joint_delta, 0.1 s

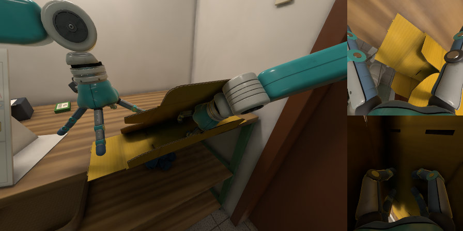R joints 60 57 -85 118 -161 54 127, 488 -179 876, 66 23 -72, -71 51 -48, 49, tips 0 -35 123, 26 0 121, 0 28 121, -39 0 123. L joints 77 31 -73 91 82 -83 -104, 453 64 928, 1 -6 -100, 100 4 0, 126, tips 0 105 99, 104 0 100, 0 -103 102, -106 0 98. Torso joints 481. Base. Head -16 28. Camera 162 -24 1103, 85 -24 -46, -27 -96 0

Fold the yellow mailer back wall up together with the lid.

R513487488475530501478546t500489499i533500502m500536502r500500500 L526484500439519472436500t500501499i501500498m500497496r492500485 B500500500
